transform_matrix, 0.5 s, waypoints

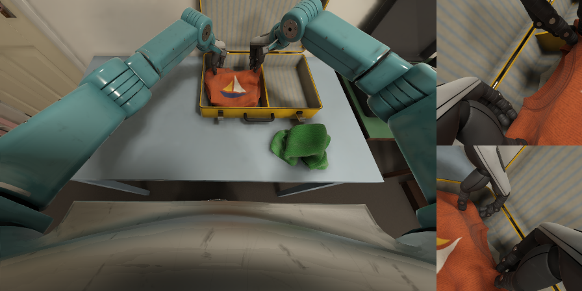R 670 -134 82, 1 0 -100, 91 41 0, 0, tips 15 37 126, 23 52 126, 4 52 126. L 713 10 45, 0 0 -100, -92 40 0, 31, tips 15 -23 125, 21 -69 126, 4 -69 125. Base. Head 1 66. Camera 163 1 473, 41 0 -91, 1 -100 0
right matrix: -0.412 0.911 0.005 0.670 0.911 0.412 0.001 -0.134 -0.002 0.005 -1.000 0.082; gripper: 0.000; thumb: 0.015 0.037 0.126; index: 0.023 0.052 0.126; middle: 0.004 0.052 0.126
left matrix: -0.402 -0.915 0.000 0.713 -0.915 0.402 -0.001 0.010 0.001 0.000 -1.000 0.045; gripper: 0.031; thumb: 0.015 -0.023 0.125; index: 0.021 -0.069 0.126; middle: 0.004 -0.069 0.125
base: 0.000 0.000 0.000
head: 0.011 1.151

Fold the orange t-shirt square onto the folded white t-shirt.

right matrix: -0.411 0.912 -0.002 0.670 0.912 0.411 0.002 -0.134 0.002 -0.001 -1.000 0.081; thumb: 0.016 0.053 0.121; index: 0.021 0.042 0.122; middle: 0.004 0.048 0.124
left matrix: -0.402 -0.915 -0.005 0.713 -0.915 0.402 -0.003 0.010 0.005 0.004 -1.000 0.039; gripper: 0.028; thumb: 0.016 -0.026 0.124; index: 0.022 -0.070 0.126; middle: 0.004 -0.070 0.126
